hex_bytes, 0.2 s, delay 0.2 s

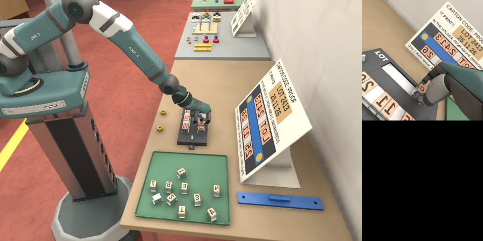R 54 624 736, 2 100 3, 100 -2 -5, 11, tips 14 29 124, 15 65 125, 6 44 71. Base. Camera 671, -3 63 77, 100 5 0

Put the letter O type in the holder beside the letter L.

7F6806828800800800FFF800800800800800800800800800800800800
